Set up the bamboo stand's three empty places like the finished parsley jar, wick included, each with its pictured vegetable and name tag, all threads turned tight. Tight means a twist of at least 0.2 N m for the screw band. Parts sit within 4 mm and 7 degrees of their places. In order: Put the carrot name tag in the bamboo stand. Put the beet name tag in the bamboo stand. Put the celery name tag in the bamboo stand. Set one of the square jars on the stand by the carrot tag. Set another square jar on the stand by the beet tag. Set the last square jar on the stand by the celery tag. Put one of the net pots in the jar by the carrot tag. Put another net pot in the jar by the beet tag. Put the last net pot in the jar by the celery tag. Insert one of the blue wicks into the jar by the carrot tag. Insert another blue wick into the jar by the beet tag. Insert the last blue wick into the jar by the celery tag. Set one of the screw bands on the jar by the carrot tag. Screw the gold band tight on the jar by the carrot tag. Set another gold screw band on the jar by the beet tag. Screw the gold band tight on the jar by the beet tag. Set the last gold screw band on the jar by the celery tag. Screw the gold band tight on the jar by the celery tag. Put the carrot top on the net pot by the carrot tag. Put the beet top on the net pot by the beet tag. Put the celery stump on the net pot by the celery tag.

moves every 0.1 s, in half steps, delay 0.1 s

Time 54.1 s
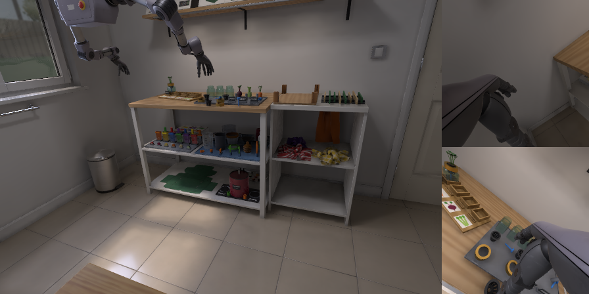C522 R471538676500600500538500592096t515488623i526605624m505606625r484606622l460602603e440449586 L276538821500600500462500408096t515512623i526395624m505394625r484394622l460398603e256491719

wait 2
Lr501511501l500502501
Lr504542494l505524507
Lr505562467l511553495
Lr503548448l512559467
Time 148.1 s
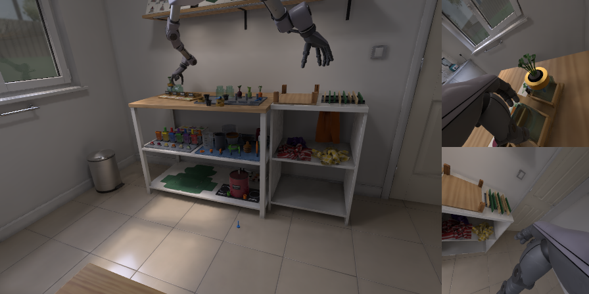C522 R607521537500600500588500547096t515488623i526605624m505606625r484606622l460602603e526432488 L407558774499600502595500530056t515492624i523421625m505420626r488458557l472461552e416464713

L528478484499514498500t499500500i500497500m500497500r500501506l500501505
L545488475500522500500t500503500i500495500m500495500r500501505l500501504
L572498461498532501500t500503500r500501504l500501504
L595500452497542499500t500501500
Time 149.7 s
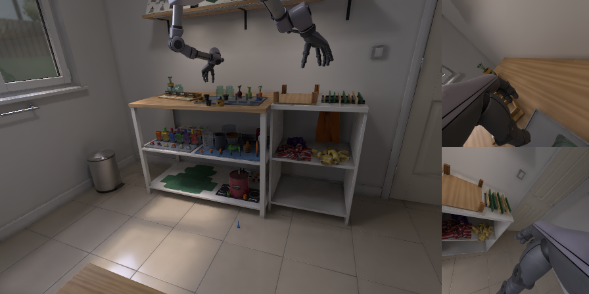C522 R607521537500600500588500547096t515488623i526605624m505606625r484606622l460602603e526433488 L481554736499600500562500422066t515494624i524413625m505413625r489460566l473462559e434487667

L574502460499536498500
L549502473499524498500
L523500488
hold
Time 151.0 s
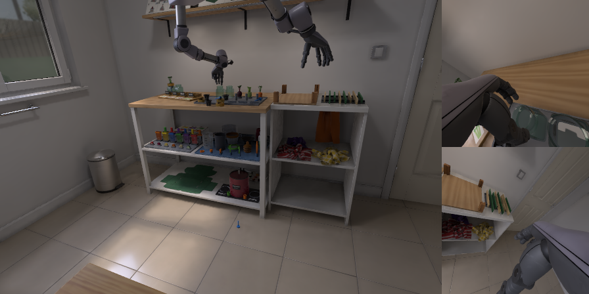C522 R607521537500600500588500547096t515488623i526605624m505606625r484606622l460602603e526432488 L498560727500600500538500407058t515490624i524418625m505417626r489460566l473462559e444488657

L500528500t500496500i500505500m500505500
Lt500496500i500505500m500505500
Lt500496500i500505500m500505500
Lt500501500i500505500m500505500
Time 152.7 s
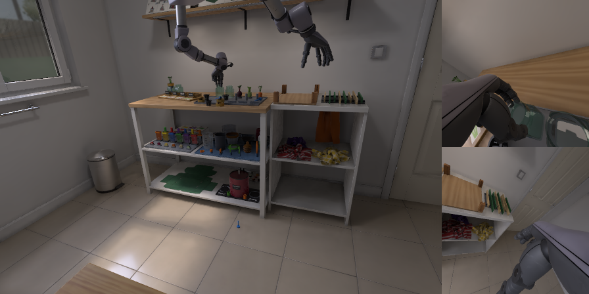C522 R607521537500600500588500547096t515488623i526605624m505606625r484606622l460602603e526432488 L497561728500600501538500407043t515484624i523427625m505426625r488459558l473462553e442488658

L433478527505506502500
L411476536505508502500
L393476545505510502500r500499499l500499499
L382474551508512503500
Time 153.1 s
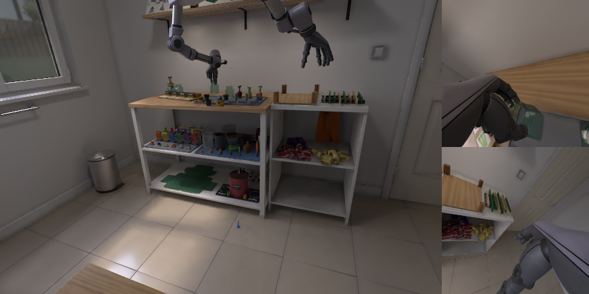C522 R607521537500600500588500547096t515488623i526605624m505606625r484606622l460602603e526432488 L485557733499600503534503406043t515484624i523427625m505426625r488458556l473461552e430486660

L376476552508512503500
L374480552508514503500
L377486553508512503500
L376492552508512503500
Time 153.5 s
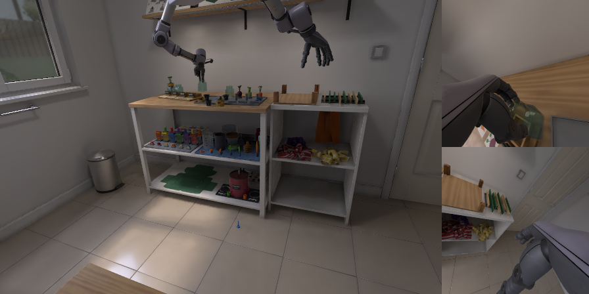C522 R607521537500600500588500547096t515488623i526605624m505606625r484606622l460602603e526432488 L459552744498600508525509404043t515484624i523427625m505426625r488457555l472460551e405475672

L381498549508512503500
L389500547508510503500
L417504535505508502500
L445506524504506500500
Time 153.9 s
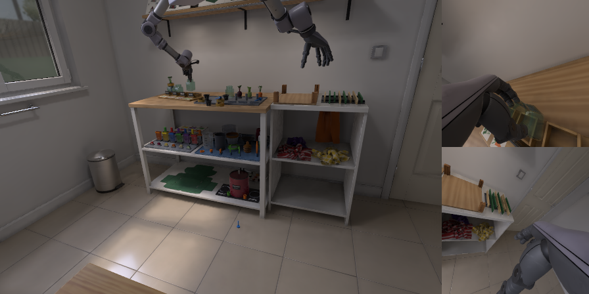C522 R607521537500600500588500547096t515488623i526605624m505606625r484606622l460602603e526432488 L433551755498599515516515402043t515484624i523427625m505426625r488457555l472460551e387455686

L471506510
hold
L500500500
hold
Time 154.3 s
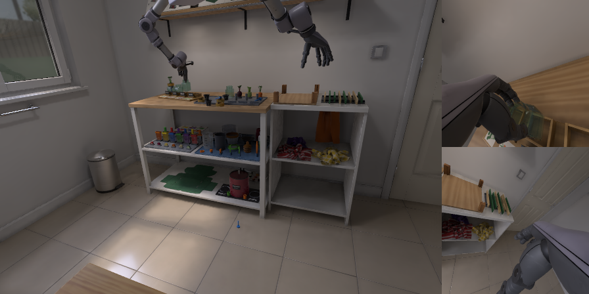C522 R607521537500600500588500547096t515488623i526605624m505606625r484606622l460602603e526432488 L428552757498599516514516402043t515484624i523427625m505426625r488457555l472460551e386453688

hold
hold
hold
L501506497
L501512497498500501500
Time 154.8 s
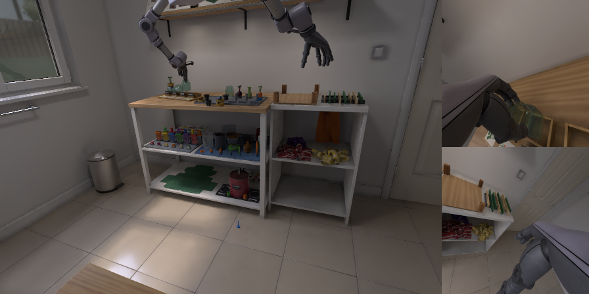C522 R607521537500600500588500547096t515488623i526605624m505606625r484606622l460602603e526432488 L427553757498599516514516402043t515484624i523427625m505426625r488457555l472460551e386454688

L501518497
L500518500
L500514491
L502506486
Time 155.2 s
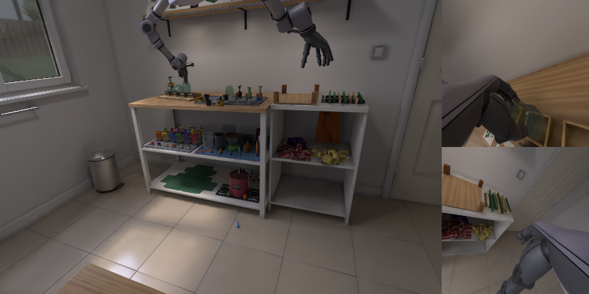C522 R607521537500600500588500547096t515488623i526605624m505606625r484606622l460602603e526433488 L428556757498599515514515402043t515484624i523427625m505426625r488457555l472460551e388457685

L499502494493500499500
L498506510483500497500
L498508519478500496500
L499510516479500497500
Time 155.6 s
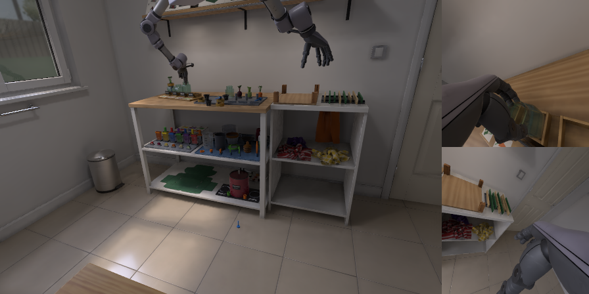C522 R607521537500600500588500547096t515488623i526605624m505606625r484606622l460602603e526432488 L428557756498599510514511402043t515484624i523427625m505426625r488457555l472460551e388456686

L497510513484500499500
L497514508
L497522504
L500528500
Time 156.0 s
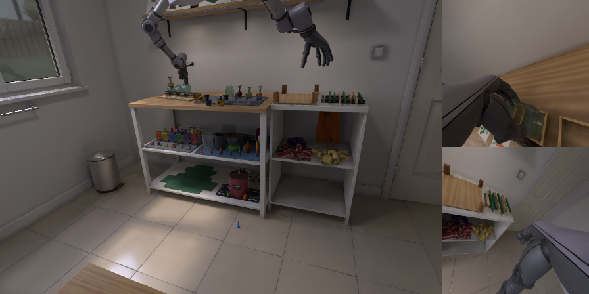C522 R607521537500600500588500547096t515488623i526605624m505606625r484606622l460602603e526432488 L427559759500600500514500401043t514484624i523427625m505425625r488457555l472460551e389456691

L500520500
hold
hold
hold
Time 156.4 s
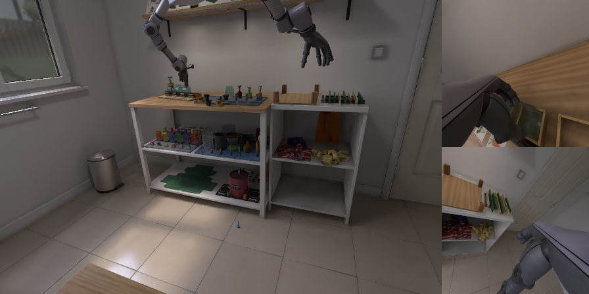C522 R607521537500600500588500547096t515488623i526605624m505606625r484606622l460602603e526433488 L427563759500600500514500401043t514484624i523427625m505425625r488457555l472460551e392460689

Lt503482497i499509498m500509498
L500498500t501494499i500503499m500503499
Lt500501500i500499500m500499500
hold
Li500499500
L500496500t500501500i500499500m500499500
L500482500t500502500i500497500m500497500
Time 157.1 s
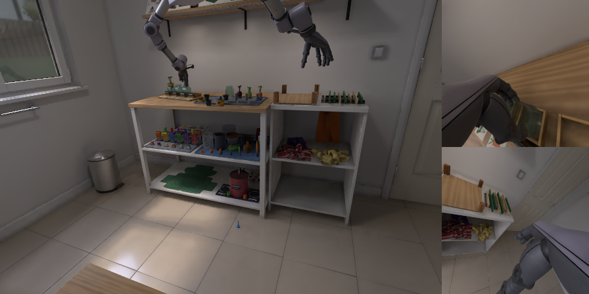C522 R607521537500600500588500547096t515488623i526605624m505606625r484606622l460602603e526432488 L427563759500600500514500401047t514487624i523425625m505424625r488457555l472460551e392460689

L500466500t500506500i501492500m500493500r500501503l500501502
L507462496500504500500t501505500i501492500m500493500r500503506l500501504
L518466491500508500500t501499500i500498500m500499500r500502507l500501504
L538478483500514500500t501500500i500498500m500498500r500501506l500501505
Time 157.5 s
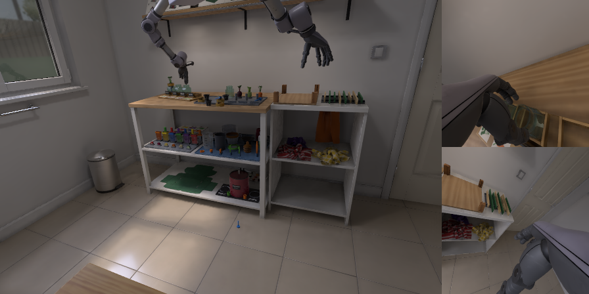C522 R607521537500600500588500547096t515488623i526605624m505606625r484606622l460602603e526432488 L428557759500600500513500401060t514491624i524417625m505417625r489459560l473461554e388454692

L561488474500522500500t500503500i500496500m500496500r500500504l500501504
L589498459500532500500t500504500r500500503l500501503
L611500448500540500500l500500502
L622502445499544498500l500500501
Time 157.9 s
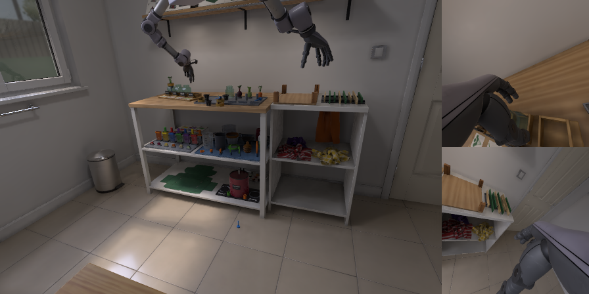C522 R607521537500600500588500547096t515488623i526605624m505606625r484606622l460602603e526433488 L446554751499600500490500400065t515493624i524413625m505413625r489460566l473462559e390459686

L622502445499546498500
L625500446500546500500
L626500443500546500500
L626500443500546500500
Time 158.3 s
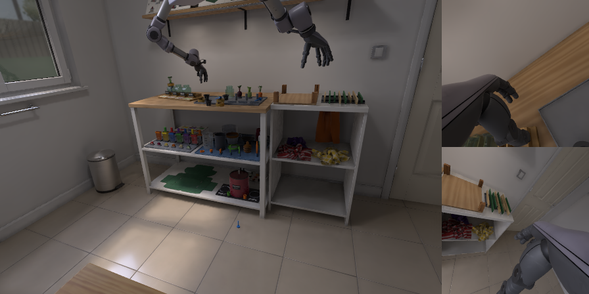C522 R607521537500600500588500547096t515488623i526605624m505606625r484606622l460602603e526433488 L469555740499600500463500407065t515494624i524413625m505413625r489459566l473462559e397468678

L622500445499546498500
L624500444499546498500
L620500446500546500500
L617500448500544500500
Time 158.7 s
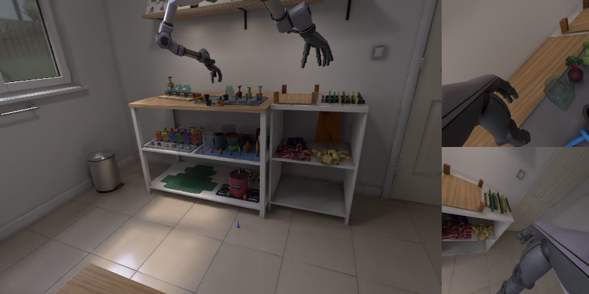C522 R607521537500600500588500547096t515488623i526605624m505606625r484606622l460602603e526433488 L494555729500600500435500424066t515494624i524413625m505413625r489459566l473462559e413480666

L610500451500542500500
L582500463500532500500
L554500475499522498500
L527502486
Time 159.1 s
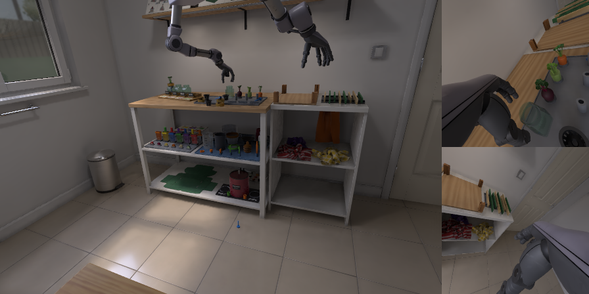C522 R607521537500600500588500547096t515488623i526605624m505606625r484606622l460602603e526433488 L515555720500600501417500444066t515494624i524413625m505413625r489459566l473462559e431486659

L509500495500504500500
L498500501
hold
hold
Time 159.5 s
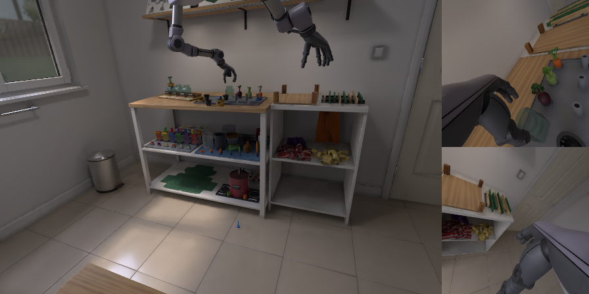C522 R607521537500600500588500547096t515488623i526605624m505606625r484606622l460602603e526433488 L517555719500600501416500446066t515494624i524413625m505413625r489459566l473462559e434487659

hold
L500500500
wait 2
L500520500498500501500t500496500i500503500m500504500
L500540500t500495500i500505500m500505500
L500550500t500495500m500505500
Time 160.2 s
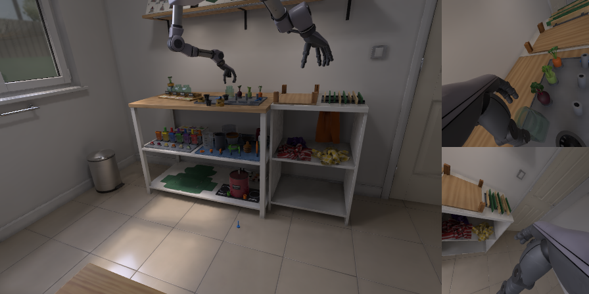C522 R607521537500600500588500547096t515488623i526605624m505606625r484606622l460602603e526432488 L517557719500600500416500446062t515492624i524415625m505415625r489459566l473462559e434487659

L500544500t500495500i500505500m500505500
L500526500t500496500i500505500m500505500
L500510500t500496500i500505500m500505500
Lt500501500i500505500m500505500
